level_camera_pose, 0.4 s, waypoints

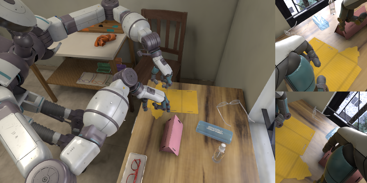R 26 715 565, 5 100 0, 98 -5 -18, 63, tips 21 2 154, 21 117 155, 8 55 93. L 59 723 740, -19 97 -15, -79 -6 60, 14, tips 25 -34 133, 26 -82 135, 9 -54 93. Base. Camera 1548, -7 71 70, 100 10 0
R506679391505600500598495482063t500500500i500500500m500500500 L515681435481597485421494560014t500500500i500500500m500500500 B500500500

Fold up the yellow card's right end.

R506690391506600499598494483041t502515490i501484495 L514693435481597484420494560014
